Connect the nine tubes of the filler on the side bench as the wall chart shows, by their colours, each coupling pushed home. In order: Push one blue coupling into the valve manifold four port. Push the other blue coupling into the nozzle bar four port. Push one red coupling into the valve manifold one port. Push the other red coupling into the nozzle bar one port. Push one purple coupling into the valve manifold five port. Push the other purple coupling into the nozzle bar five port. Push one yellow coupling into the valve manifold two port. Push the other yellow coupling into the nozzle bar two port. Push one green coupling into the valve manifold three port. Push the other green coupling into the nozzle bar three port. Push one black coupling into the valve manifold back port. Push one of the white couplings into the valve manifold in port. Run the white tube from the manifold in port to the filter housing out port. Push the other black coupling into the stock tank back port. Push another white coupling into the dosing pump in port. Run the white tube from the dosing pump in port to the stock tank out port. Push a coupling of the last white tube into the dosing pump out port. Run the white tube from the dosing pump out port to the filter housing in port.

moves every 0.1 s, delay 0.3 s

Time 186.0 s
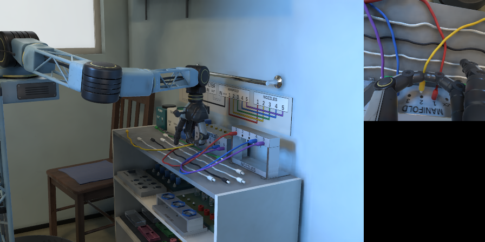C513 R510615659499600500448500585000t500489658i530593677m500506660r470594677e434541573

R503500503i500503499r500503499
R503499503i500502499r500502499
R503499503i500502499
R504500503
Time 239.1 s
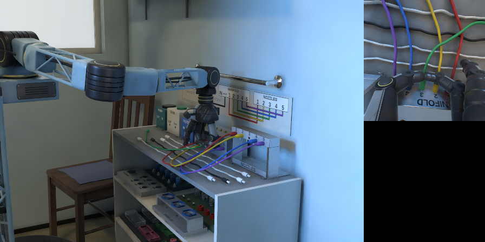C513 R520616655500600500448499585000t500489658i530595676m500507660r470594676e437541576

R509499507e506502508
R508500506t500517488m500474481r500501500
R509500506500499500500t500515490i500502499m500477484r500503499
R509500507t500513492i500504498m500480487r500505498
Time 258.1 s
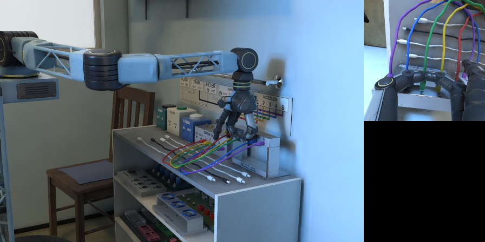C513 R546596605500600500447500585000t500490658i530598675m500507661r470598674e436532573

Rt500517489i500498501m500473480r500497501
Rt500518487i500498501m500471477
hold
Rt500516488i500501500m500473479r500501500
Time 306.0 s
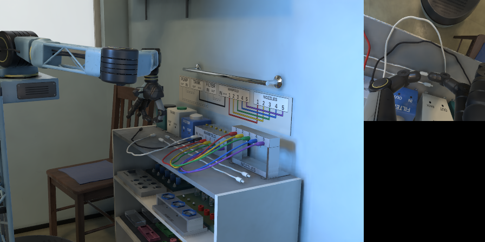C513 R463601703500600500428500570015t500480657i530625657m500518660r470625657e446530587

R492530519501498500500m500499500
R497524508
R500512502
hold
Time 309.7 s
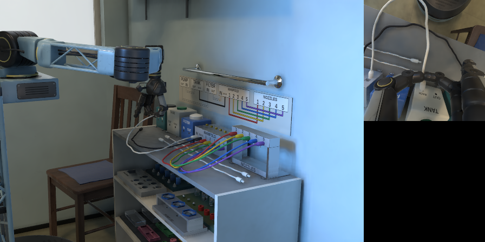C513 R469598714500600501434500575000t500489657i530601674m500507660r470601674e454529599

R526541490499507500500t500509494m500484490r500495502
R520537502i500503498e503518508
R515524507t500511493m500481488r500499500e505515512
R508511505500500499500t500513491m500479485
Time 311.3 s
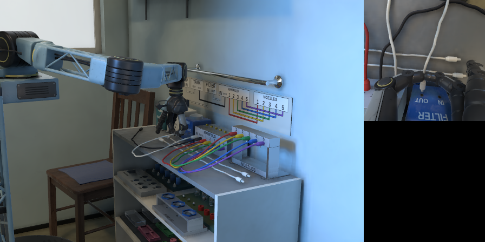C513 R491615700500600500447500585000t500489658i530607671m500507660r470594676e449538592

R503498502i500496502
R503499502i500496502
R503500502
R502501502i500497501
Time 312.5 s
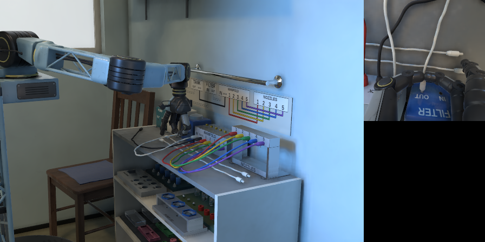C513 R495616702500600500447500585000t500489658i530595676m500507660r470594676e451538595

R503500502t500513491m500479485
R504500502t500515490m500476483
R504500503t500517489m500474480
R504499503t500518488m500471478
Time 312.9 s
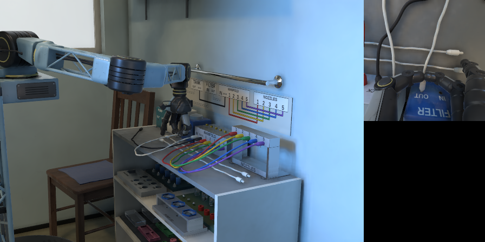C513 R495616702500600500447500585000t500489658i530595676m500507660r470594676e451538596

R506499502
R507499502
R508499503
R508499505
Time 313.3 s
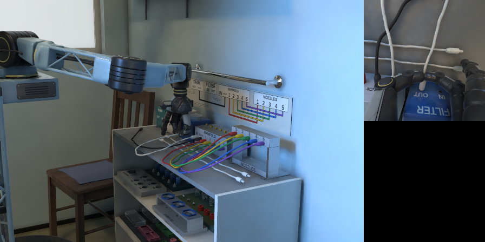C513 R496616703500600500447500585000t500489658i530595676m500507660r470594676e451538597

R508499505
R508498504
R509498505t500518487
R510498506e503502507
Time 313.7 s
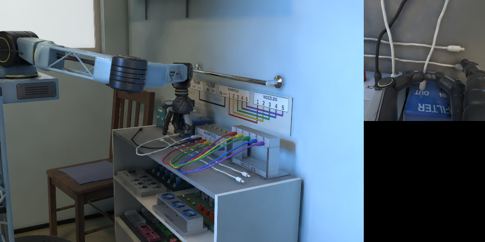C513 R497616703500600500447500585000t500489658i530595676m500507660r470594676e452537598

R500500500e500499500
hold
R502500501
hold
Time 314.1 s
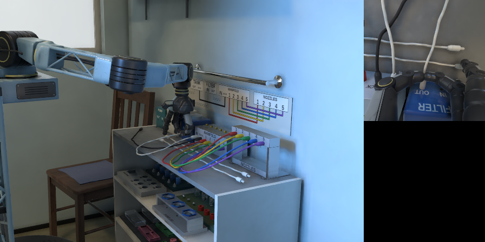C513 R497616703500600500447500585000t500489658i530595676m500507660r470594676e452538598

hold
hold
R500499500
R497499499
hold
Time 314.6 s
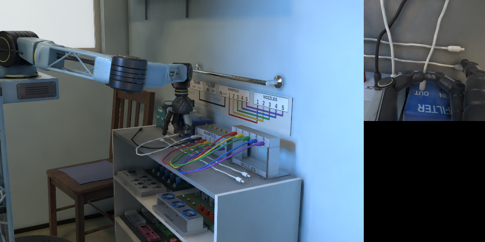C513 R497616703500600501447500585000t500489658i530595676m500507660r470594676e452537598

R499499499t500517488i500499500m500473480
R499499499
Rt500518487m500471478
Ri500501500m500472478r500501500
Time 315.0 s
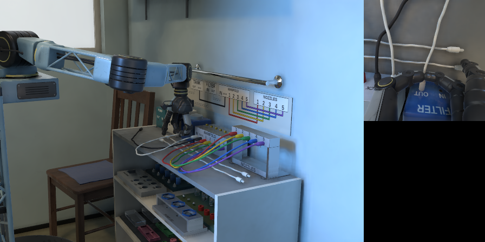C513 R497616703500600500447500585000t500489658i530595676m500507660r470594676e452537597

Rt500512491i500508496m500480485r500508496
Rt500500497i500519489m500497495r500517491
Rt500492501i500522486m500509500r500522487
Rt500491501i500517489m500512501r500521485
Rt500492500i500512491m500510500r500514489
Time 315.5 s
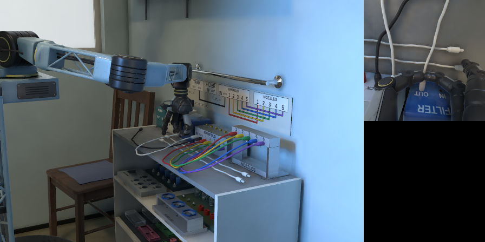C513 R496616703500600500447499585000t500489658i530599674m500507660r470599674e452537597

Rt500496500i500508493m500505500
Rt500499500m500501500
R500498500m500499500
R498487499
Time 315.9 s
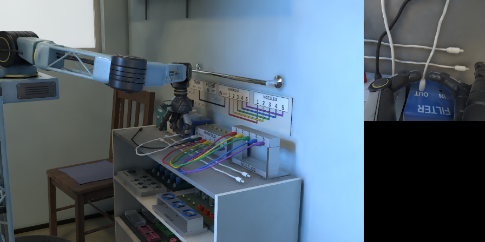C513 R496616703500600500447500585015t500480658i530620660m500518660r470622659e452537597

R494476498i500501500
R483469496500498500500e497485491
R471470497500496500500e495486488
R461479505499491500500e498490494
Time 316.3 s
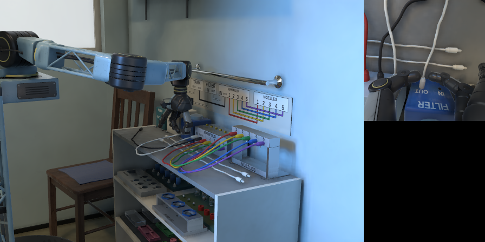C513 R496612703500600500447500585015t500480658i530624657m500518660r470624657e452536597

R454489516499486500500e503495505
R452495524499484501500e507497512
R454497527500482501500e509498517
R457498533500481501500e513499526
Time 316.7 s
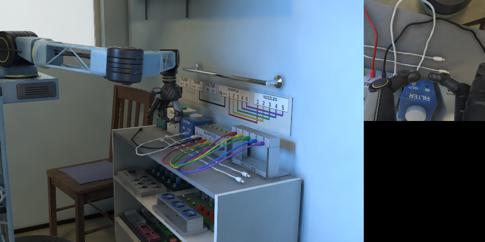C513 R482601704501600500439500579015t500480658i530625657m500518660r470624657e450530593

R461500537500480501500e515500533
R466502541500479501500e517502540
R469504543500478502500e516505544
R471508545500478502500e515507546
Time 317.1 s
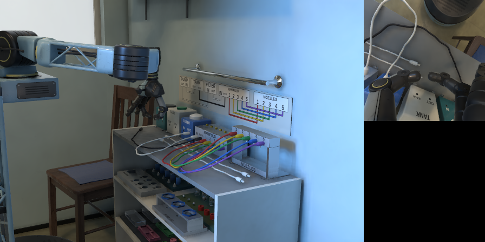C513 R463600717501600500420501559015t500480658i530625657m500518660r470624657e454528600

R473512544501479501500e512508547
R477523538501485501500e508516541
R484530532501492501500e505518534
R492530520e502517520
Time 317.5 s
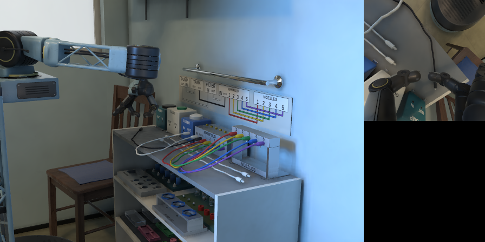C513 R450603736499600500405500530015t500480658i530625657m500518660r470624657e462529619

R498524509501499500500e499516509
R500513502e499508500
Re499503499
hold
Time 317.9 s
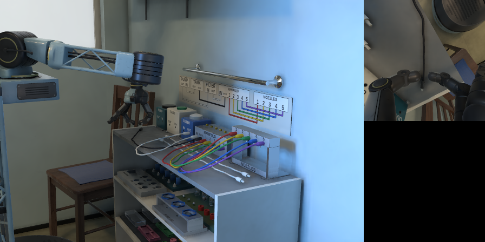C513 R444615748498600499402498519015t500480658i530625657m500518660r470624657e465536635

hold
hold
hold
R502501509
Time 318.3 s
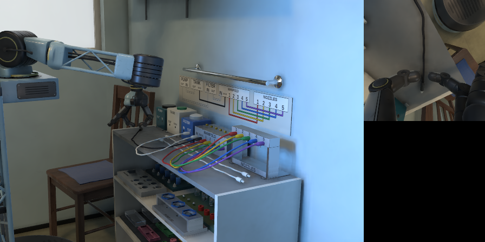C513 R444617748498600500402498518015t500480658i530625657m500518660r470624657e464538635

R503504517
R503509519
R503512515
R502512510
R501512506
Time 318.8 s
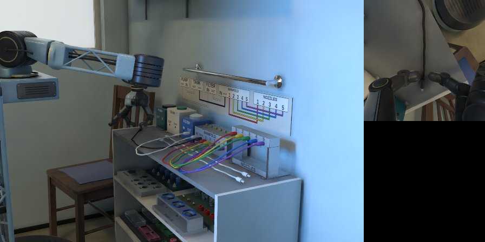C513 R445618752498600500402498518015t500480658i530625657m500518660r470624657e465539638

R500509502
R500507500t500502500m500499500e499506500
R500503500t500505500m500495500e499506499
hold
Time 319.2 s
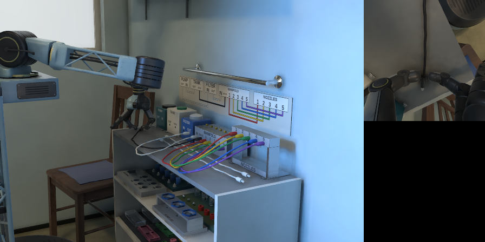C513 R446623757498600500402498519015t500480658i530625657m500518660r470624657e465541644

Rt500504500m500495500
Rt500504500m500495500
Rt500504500m500495500
Rt500504500m500495500
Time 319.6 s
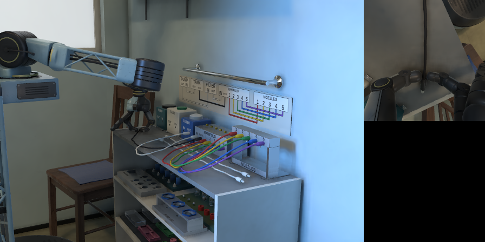C513 R446625757498600500402498518008t500483658i530625657m500515660r470624657e465543643

Rt500505500m500495500
Rt500500499m500499499
Rt500508495i500498502m500487492r500497502
Rt500515490i500495505m500477484r500493506
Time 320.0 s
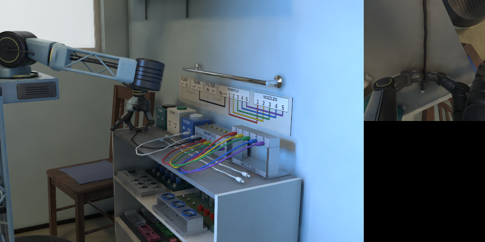C513 R446625757499600500402498518001t500486659i530625657m500511661r470624657e465543643

R500501500t500520486i500491508m500470477r500492506
R500498500t500518487i500492507m500472479r500492506
R500487500t500515490i500492506m500477484r500492506
R500474500t500511493i500491506m500482489r500492505
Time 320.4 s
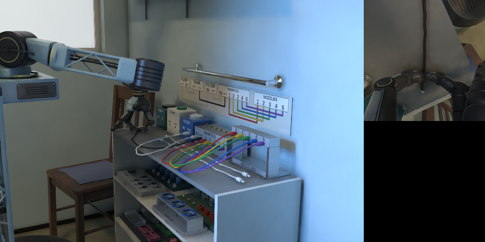C513 R446625757499600500402498518000t500488658i530623659m500508659r470621660e465543643

R500459499500501500500t500508495i500492506m500487492r500492505e503480497
R501448498501502499500m500487492r500492505e503474494
R501445496503504499500t500509494i500502499m500485491r500492505e502471490
R501446494505506498500t500511493m500482489r500492505e500476484
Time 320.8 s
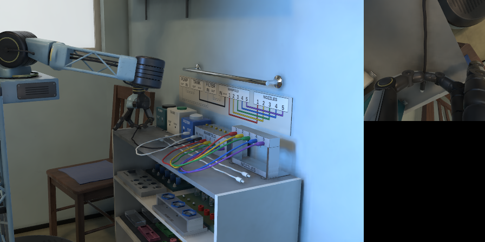C513 R446619757499600501402499518000t500489657i530609670m500507659r470611667e465540643

R504453487510510496500t500513492m500480487r500491504e496486467
R507461480515515495500t500515490i500501499m500477484r500493503
R509467473517519494500t500516489m500475482
R510469470515521494500t500518487m500472479e485502442
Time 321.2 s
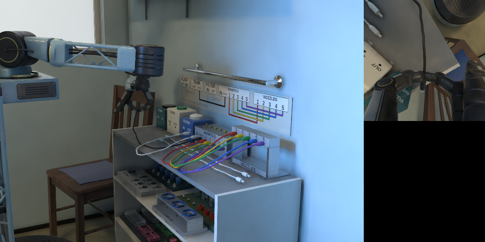C513 R446596755501600505403500524000t500489658i530607671m500507659r470601673e466529638

R512469466511524494500e485498450
R516471464507525496500e485491460
R524490466500523501500e490492474
R532514470494520507500e494499487
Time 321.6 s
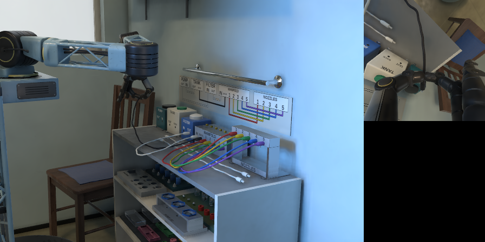C513 R450580745515596525413501549000t500489657i530603673m500507659r470595676e460527615

R532534480490516512500e501508503
R527543489488512513500e506511515
R518552496488508513500e508518523
R513553500490505512500e507519523
